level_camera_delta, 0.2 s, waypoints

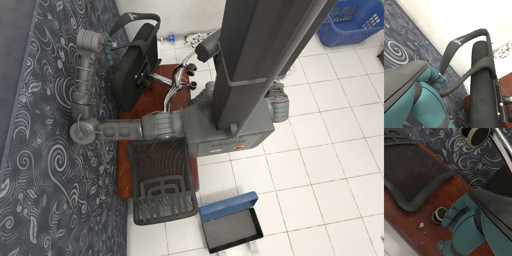R 28 1321 590, -1 100 -1, -94 -1 -33, 25, tips 15 27 124, 24 66 125, 6 67 125, -10 40 66. L -380 876 696, 0 100 0, 16 0 -99, 96, tips 15 12 123, 21 -106 124, 4 -106 125, -13 -107 122. Base. Camera 1839, 1 94 34, 100 -1 0

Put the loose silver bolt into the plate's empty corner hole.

R467515490500500500502t500498500i500501500m500501500r500500500 L500500500500500500500
